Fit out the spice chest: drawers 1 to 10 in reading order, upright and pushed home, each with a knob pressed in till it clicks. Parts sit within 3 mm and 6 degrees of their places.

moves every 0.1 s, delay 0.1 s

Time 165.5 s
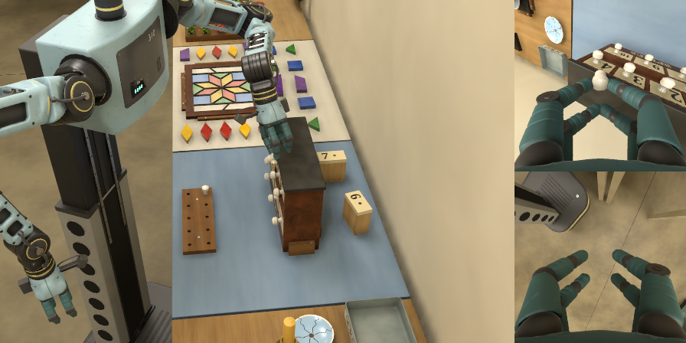C539 R394766457509599504544500410030t518477631i519523631m481523631r481477631e375637445 L519729551527589463472544586014t518515630i519485631m481495627r481506627e498687647

L575499501502509494500
L573514502507509494500
L569527502512510494500
L563540502516513493500
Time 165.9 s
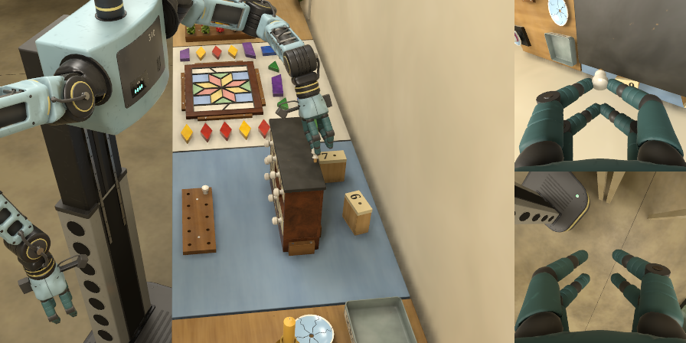C539 R394766457509600504544500410030t518477631i519523631m481523631r481477631e375637445 L546727551527588460486544588014t518515630i519485631m481495627r481506627e502685644

L557549502520517492500e515503454
L549557503522522492500e513503450
L541561504524525492500
L530559504522527493500
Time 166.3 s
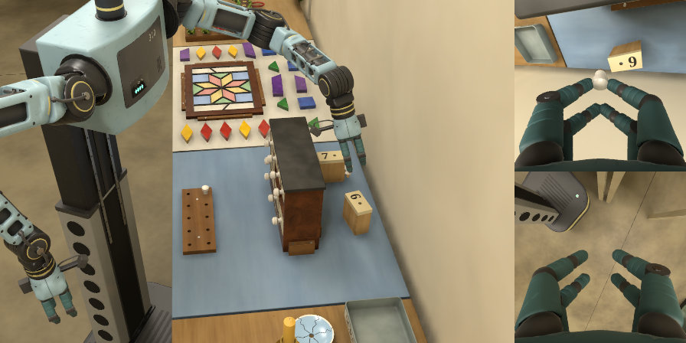C539 R394766457509600504544500410030t518477631i519523631m481523631r481477631e375637445 L567743552528592474506526596014t518515630i519485631m481495627r481506627e507686629

L520553503518526495500
L511539502512521497500
L504526502508515498500
hold
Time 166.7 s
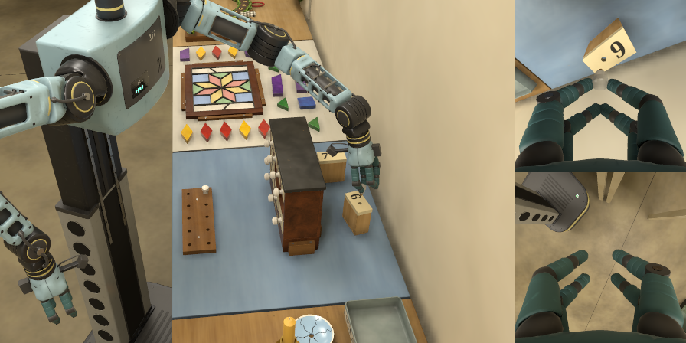C539 R394766456509600504544500410030t518477631i519523631m481523631r481477631e375637445 L576761553527595485536504593014t518515630i519485631m481495627r481506627e508688612

L498506501
hold
hold
hold
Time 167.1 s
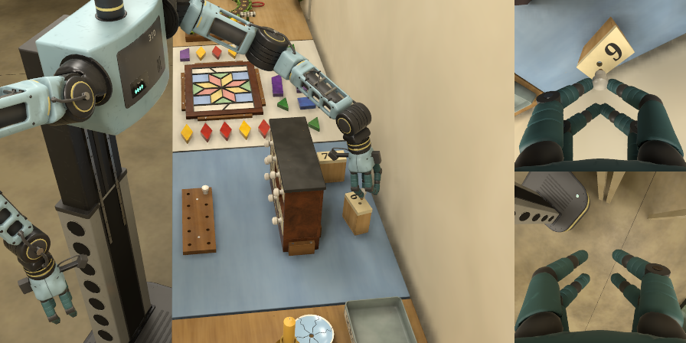C539 R394766457509600504544500410030t518477631i519523631m481523631r481477631e375637445 L576764553527595487543500590014t518515630i519485631m481495627r481506627e507689610

L498504501499501501500
L497508501
L497510502
L498509501
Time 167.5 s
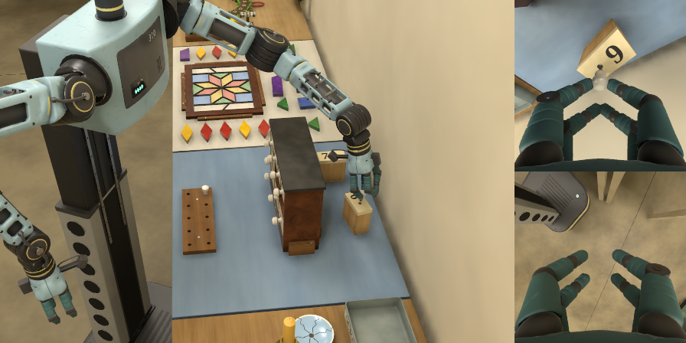C539 R394766457509600504544500410030t518477631i519523631m481523631r481477631e375637445 L576766553526596486544501590014t518515630i519485631m481495627r481506627e507690609

L499509501
L499509501
hold
hold
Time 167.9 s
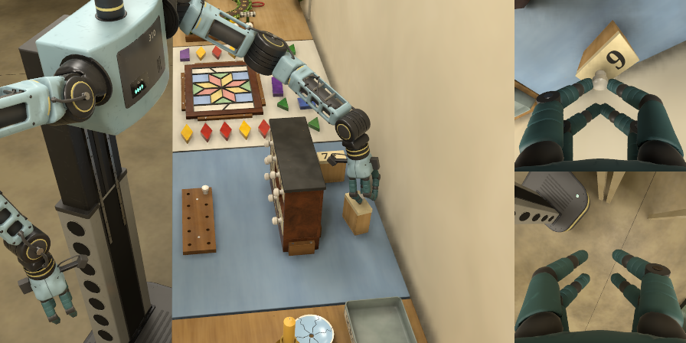C539 R394766457509600504544500410030t518477631i519523631m481523631r481477631e375637445 L576770553526596486544501590014t518515630i519485631m481495627r481506627e506691607

hold
hold
L499503502
L499507502
L499509502500499501500
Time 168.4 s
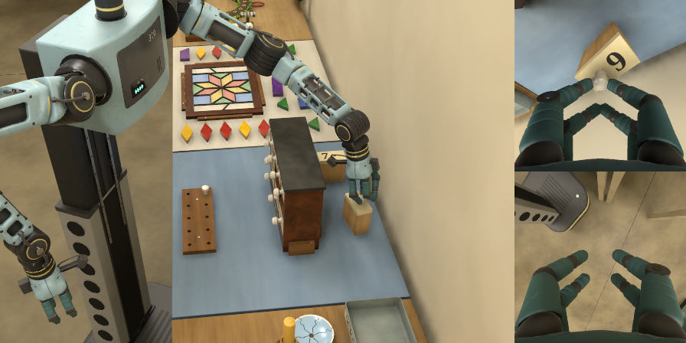C539 R394766457509600504544500410030t518477631i519523631m481523631r481477631e375637445 L576770553526596486544501590014t518515630i519485631m481495627r481506627e506691607

L499511502i499526486
L499512502t501484493i499527485m500514492r500486492
L499512502500500500500t501482493i499529484m500516491r500484491
Lt501479491i500530484m500519489r500482489
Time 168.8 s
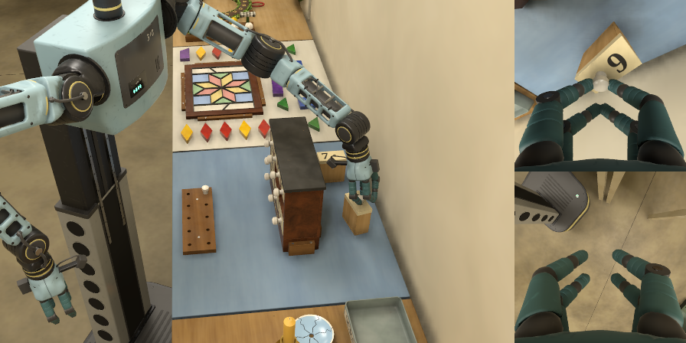C539 R394766456509599504544500410030t518477631i519523631m481523631r481477631e375637445 L576771553525596486543501590014t518515630i519486630m481495627r481506627e506691604

L499509503t501477489i500533481m500522486r500479486
L499504503i500533480m500522485r500478485
L499497503
L499487503
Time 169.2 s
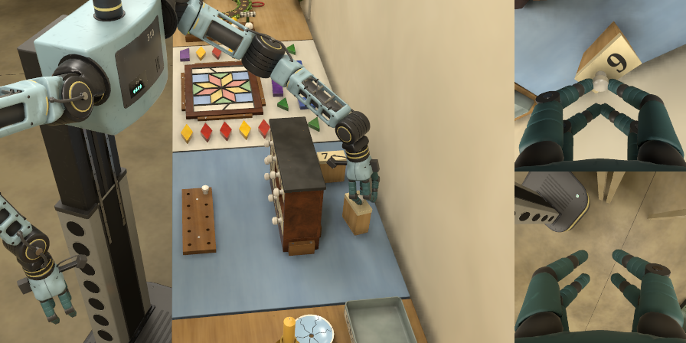C539 R394766457509599504544500410030t518477631i519523631m481523631r481477631e375637445 L576771553525596486543501590013t518515630i519485630m481496626r481506627e506692604

L499479502
L499479502
hold
hold
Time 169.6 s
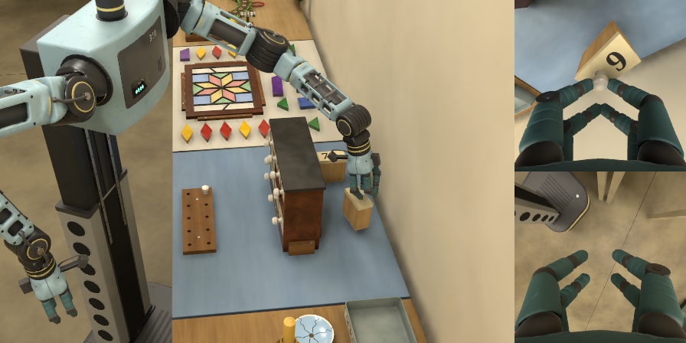C539 R394766457509600504544500410030t518477631i519523631m481523631r481477631e375636445 L576766553526596486543501590014t519515630i519485630m481496626r481506627e507690609

hold
L500499500
hold
hold
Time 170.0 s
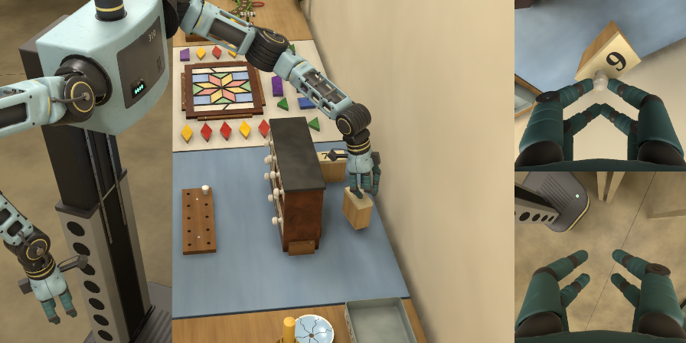C539 R394766456509600504544500410030t518477631i519523631m481523631r481477631e375637445 L576765553526596486543501590014t519515630i519485630m481496626r481506627e507690610

hold
L499498502
hold
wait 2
L498493501500501497500
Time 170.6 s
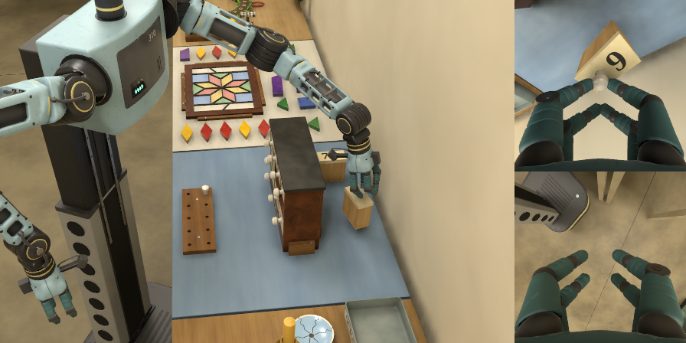C539 R394766457509600504544500410030t518477631i519523631m481523631r481477631e375637445 L576765553526596486543501590014t519515630i519485630m481496626r481506627e507690610

L497485501500503494500
L495472501499506488500e503491533
L492460501498510482500
L486448500496513476500
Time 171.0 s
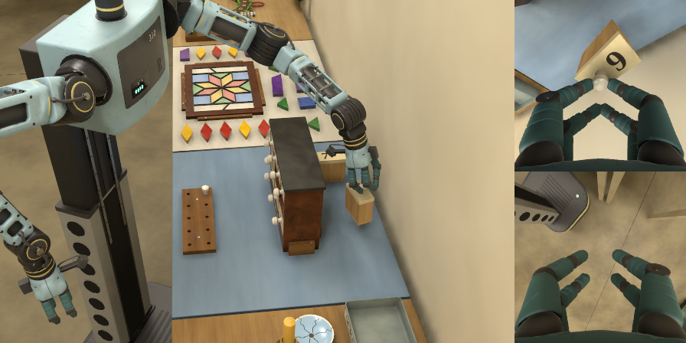C539 R394766456509600504544500410030t518477631i519523631m481523631r481477631e375637445 L575759553534593485547497588014t519515630i519485630m481496626r481506627e508689615

L479441499494516472500
L471435497492519468500
L464434496490520465500
L456437494489520465500
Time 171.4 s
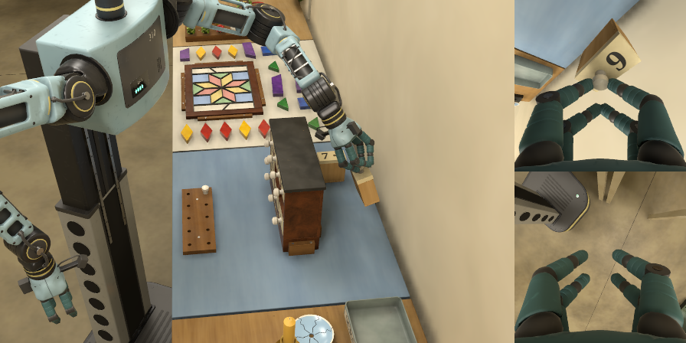C539 R394766457509600504544500410030t518477631i519523631m481523631r481477631e375637445 L569738552559575470560484578013t519515630i519485630m481496626r481506627e506684635

L450442493488520466500
L446451493488518468500t499477489i501533480m500521486r500479486
L443459493487516470500i501533480
L440467492487514473500i501533480
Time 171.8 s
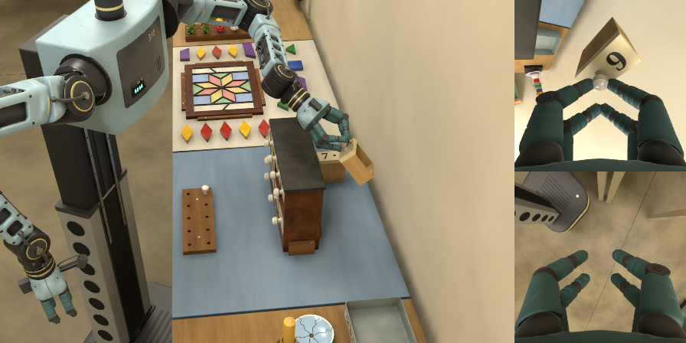C539 R394766457509599504544500410030t518477631i519523631m481523631r481477631e375637445 L552718549573543447567468567013t519515630i519485630m481496626r481506627e498683651

L438474492488513476500i501533480
L435483492489511478500i501533480e481516510
L432490492489509480500i501533480e482520504
L428498491490507481500i501533480e482527498
